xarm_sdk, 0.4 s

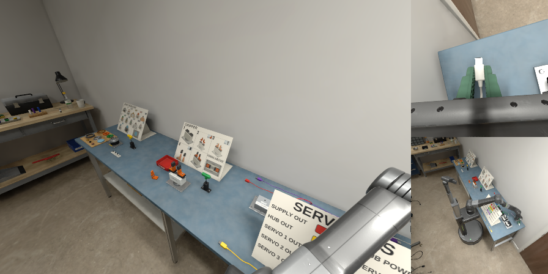R 662 -504 54, 7 -46 -89, -97 16 -16, 15. Base. Camera -93 50 755, 71 50 -50, 58 -82 0
arm.set_servo_cartesian([661.8, -503.6, 53.5, -169.6, -25.8, -103.9])
arm.set_gripper_position(113)
base.move(0.0, 0.0, 0.0)

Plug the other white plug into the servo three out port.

arm.set_servo_cartesian([619.5, -483.9, 90.8, -160.1, 0.6, -120.6])
arm.set_gripper_position(0)
base.move(0.0, 0.1, 0.0)
